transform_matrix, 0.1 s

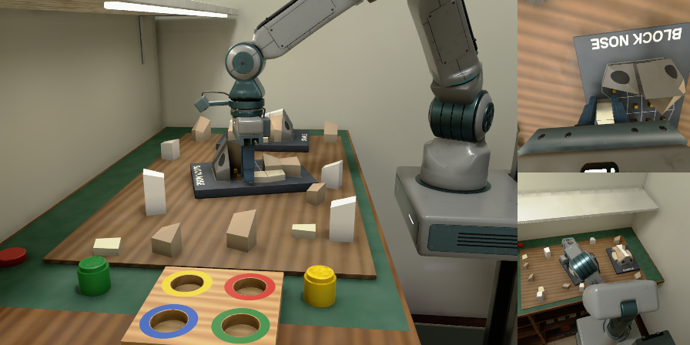R 514 196 45, 0 0 -100, 29 -96 0, 27. Base. Camera 372 1103 334, 13 -95 -30, -99 -13 0
matrix: 0.958 0.286 -0.002 0.514 0.286 -0.958 -0.003 0.196 -0.003 0.002 -1.000 0.045; gripper: 0.027
base: 0.000 0.000 0.000

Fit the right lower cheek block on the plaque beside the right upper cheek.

matrix: 0.958 0.286 -0.002 0.514 0.286 -0.958 -0.003 0.196 -0.003 0.002 -1.000 0.044; gripper: 0.042
